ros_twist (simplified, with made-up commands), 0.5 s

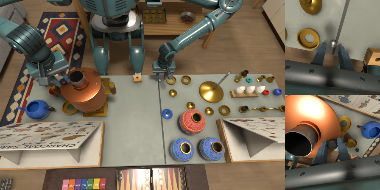R 469 -156 266, 0 1 -100, 51 -86 -1, 24. L 316 267 45, 1 1 -100, 0 -100 -1, 31. Base. Camera 777 129 770, -43 4 -90, 3 100 2

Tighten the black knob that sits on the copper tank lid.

right_twist: {linear: {x: 0.000, y: 0.001, z: 0.001}, angular: {x: 0.00, y: 0.00, z: -0.85}}
right_gripper: {position: 0.019}
left_twist: {linear: {x: 0.000, y: 0.000, z: 0.000}, angular: {x: 0.00, y: 0.00, z: 0.00}}
left_gripper: {position: 0.031}
cmd_vel: {linear: {x: 0.000, y: 0.000}, angular: {z: 0.000}}
